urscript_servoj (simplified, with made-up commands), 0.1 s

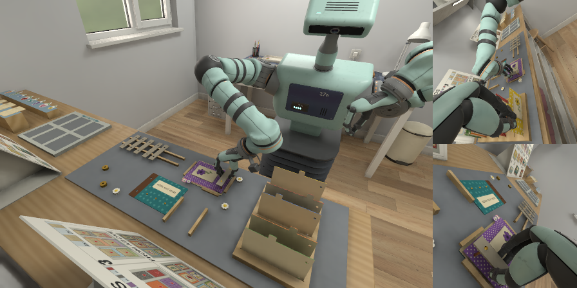R joints 114 45 -100 96 -138 131 -71, 531 -167 871, -1 -3 -100, 7 -100 3, 17, tips 13 24 104, 18 54 105, 3 53 105. L joints -4 134 47 127 148 -50 13, 384 127 1052, 0 0 -100, -54 84 0, 0, tips 12 -34 104, 18 -42 105, 4 -41 105. Torso joints 151. Base. Camera 979 37 1345, -72 -38 -58, -48 88 2
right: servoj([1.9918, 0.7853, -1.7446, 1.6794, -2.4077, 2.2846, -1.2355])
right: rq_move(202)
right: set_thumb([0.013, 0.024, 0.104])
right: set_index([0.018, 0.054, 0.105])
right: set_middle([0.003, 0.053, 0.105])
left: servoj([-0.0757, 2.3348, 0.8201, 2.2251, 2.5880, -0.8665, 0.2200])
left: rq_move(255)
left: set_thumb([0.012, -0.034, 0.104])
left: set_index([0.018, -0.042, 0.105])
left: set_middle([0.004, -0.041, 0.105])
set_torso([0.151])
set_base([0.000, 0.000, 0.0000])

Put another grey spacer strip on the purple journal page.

right: servoj([1.9837, 0.7822, -1.7449, 1.6755, -2.4103, 2.2789, -1.2306])
right: rq_move(249)
right: set_thumb([0.013, 0.029, 0.103])
right: set_index([0.018, 0.052, 0.104])
right: set_middle([0.003, 0.051, 0.104])
left: set_thumb([0.013, -0.038, 0.103])
left: set_index([0.018, -0.039, 0.104])
left: set_middle([0.004, -0.040, 0.104])
set_base([0.000, 0.000, 0.0003])
